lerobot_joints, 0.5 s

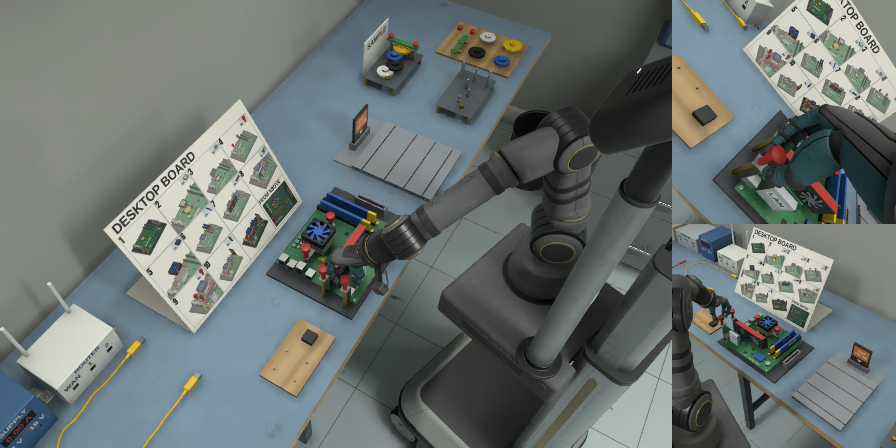R joints -34 6 32 118 -46 39 75, 293 355 123, -1 -1 -100, 93 38 -1, 25, tips 12 20 105, 21 57 106, 6 59 106. Torso joints 523. Base. Camera -177 807 1157, 45 -41 -79, -67 -74 0
{"j1.pos": -34.2, "j2.pos": 5.8, "j3.pos": 31.9, "j4.pos": 117.7, "j5.pos": -46.3, "j6.pos": 39.0, "j7.pos": 75.3, "grip.pos": 31, "thumb_x.pos": 12.3, "thumb_y.pos": 20.0, "thumb_z.pos": 104.9, "index_x.pos": 20.5, "index_y.pos": 56.9, "index_z.pos": 105.5, "middle_x.pos": 5.8, "middle_y.pos": 58.6, "middle_z.pos": 105.7, "t1.pos": 522.6, "forward.pos": 0.0, "left.pos": 0.0, "turn_left.pos": 0.0}

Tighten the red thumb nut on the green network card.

{"j1.pos": -17.4, "j2.pos": 3.4, "j3.pos": 34.2, "j4.pos": 120.1, "j5.pos": 20.0, "j6.pos": 22.9, "j7.pos": -32.4, "grip.pos": 31, "thumb_x.pos": 12.3, "thumb_y.pos": 20.6, "thumb_z.pos": 104.9, "index_x.pos": 20.5, "index_y.pos": 58.0, "index_z.pos": 105.0, "middle_x.pos": 5.8, "middle_y.pos": 59.2, "middle_z.pos": 105.6, "t1.pos": 522.7, "forward.pos": -0.1, "left.pos": 0.1, "turn_left.pos": 0.0}
